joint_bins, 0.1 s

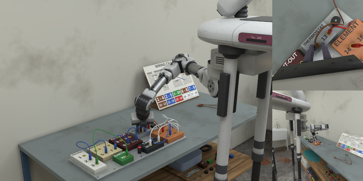R joints 26 96 -111 130 62 -95 142, 622 137 54, 42 -30 -86, -58 -82 1, 26. Torso joints 666. Base. Camera -550 1242 772, 70 -64 -30, -68 -73 -2

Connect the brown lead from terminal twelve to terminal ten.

127 130 134 131 133 124 130 61 128 128 128 128
